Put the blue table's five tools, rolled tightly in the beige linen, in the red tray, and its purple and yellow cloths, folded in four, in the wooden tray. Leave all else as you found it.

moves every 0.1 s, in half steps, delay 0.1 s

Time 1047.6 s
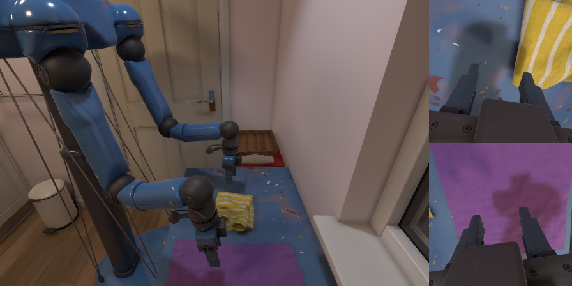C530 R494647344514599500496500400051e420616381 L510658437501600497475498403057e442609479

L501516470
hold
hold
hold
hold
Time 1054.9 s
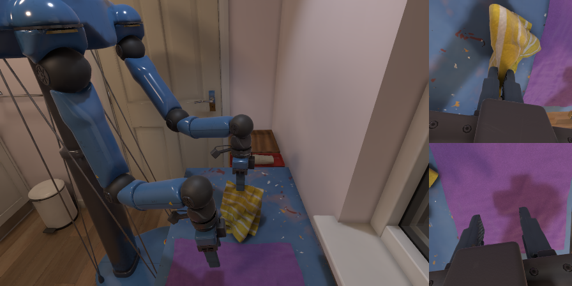C530 R494648344514599500496500400051e420616381 L517634400498599489485489402010e458591457

L524460507510474490500
L527460515511470487500
L527462519511470485500
L517478513508480492500
hold
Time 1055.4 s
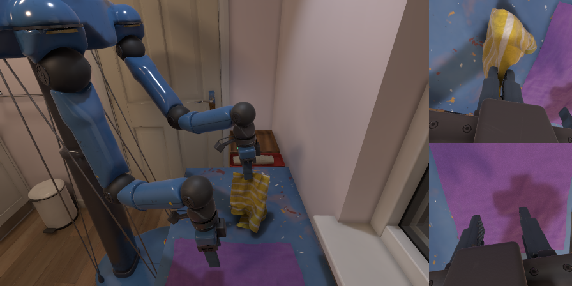C530 R494648344514599500496500400051e420616381 L524624403510599500510499400010e460588454

hold
hold
hold
hold
hold
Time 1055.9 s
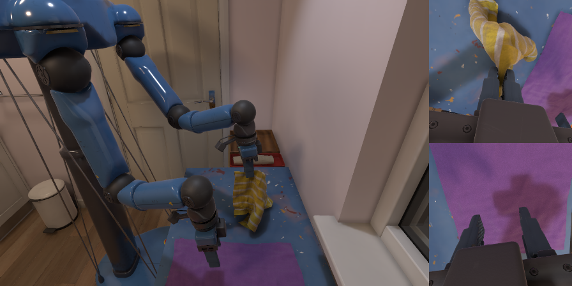C530 R494648344514599500496500400051e420616381 L524624403510599500510499401010e460587454

hold
hold
hold
hold
hold
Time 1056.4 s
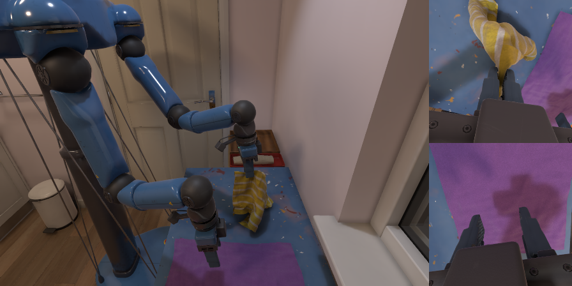C530 R494648344514599500496500400051e420616381 L524624403510599500510499401010e460587454

hold
hold
hold
hold
hold
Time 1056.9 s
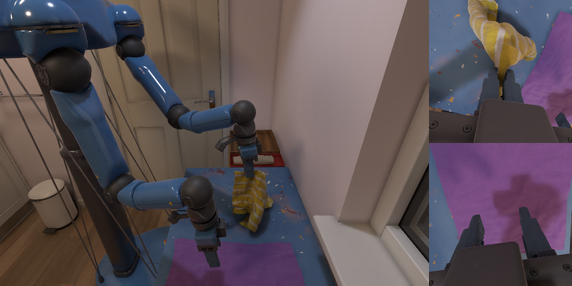C530 R494648344514599500496500400051e420616381 L524624403510599500510499401010e460587454

L488516495492514504500
L477532489486526511500
L473540489485530515500
L474538493483528513500
L478538501484518509500
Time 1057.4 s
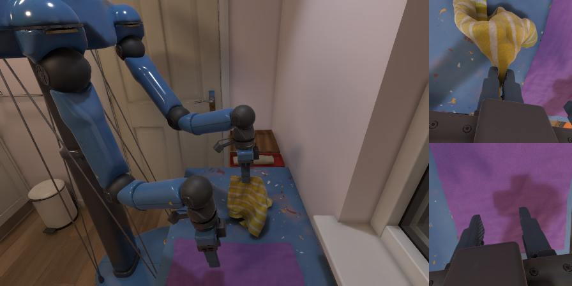C530 R494648344514599500496500400051e420616381 L520631401501599489492489401010e458592458

L482540509488508505500
L485540515488504503500
L485540521488504501500
L485540527490502500500
L487538531490502502500
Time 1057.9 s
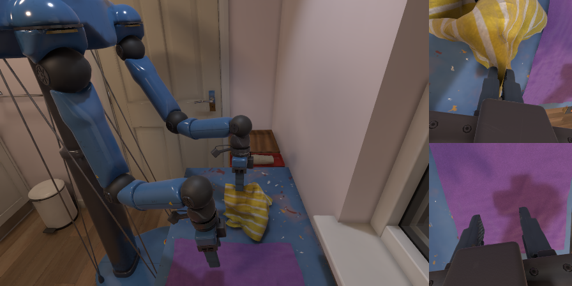C530 R494648344514599500496500400051e420616381 L515642405497597477485477404010e453600466

L489536531488504503500
L491536528488504503500
L489534529488502503500
L491530528488500503500
L491528528488500503500
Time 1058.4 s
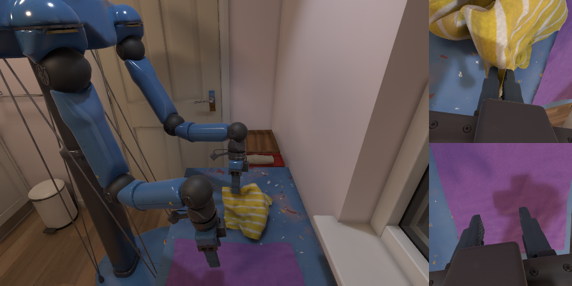C530 R494648344514599500496500400051e420616381 L512652413494594467483466407010e447606475

L493528528488502501500
L493528528488502501500
L493528528488500503500
L495526528488500503500
L493524528488502503500
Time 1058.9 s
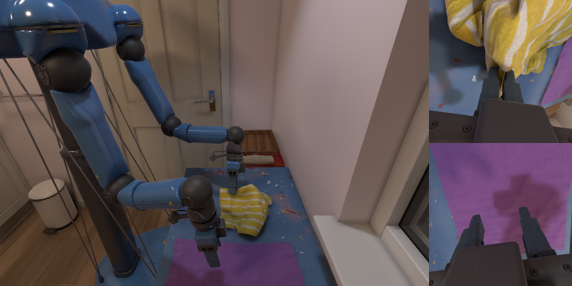C530 R494648344514599500496500400051e420616381 L510660421492589456483455412010e443610482

L495520526488502503500
L495520524488500503500
L495520522490500502500
L497520520490500502500
L497518520492500502500
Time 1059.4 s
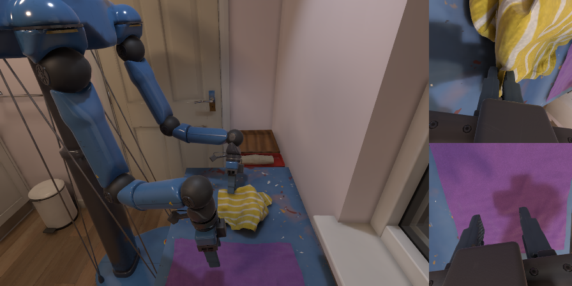C530 R494648344514599500496500400051e420616381 L509666428489584446483445418010e440612487

L497516520492500502500
L499512514492500500500
L498508510492500500508
hold
L498500502498500500510
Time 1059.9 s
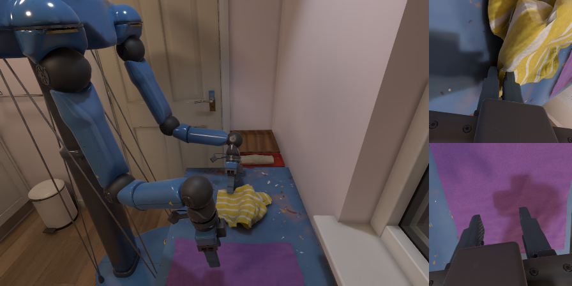C530 R494648344514599500496500400051e420616381 L508670432488579440484439423010e439612490

L500496500500500500505
L500494500500500500504
L500494500
L500496504500500500505
L501496512502500500500
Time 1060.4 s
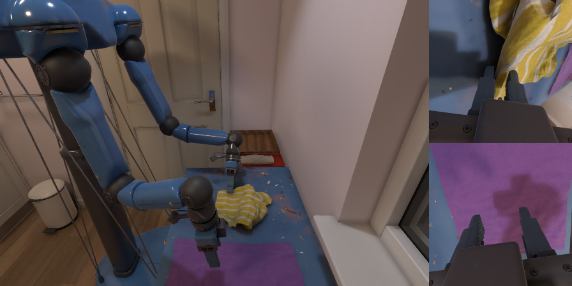C530 R494648344514599500496500400051e420616381 L508669432488579440484438423017e439612490

L501496520
L503496532502500500500
L504496540504500500500
L504496540
L504494534506502500509
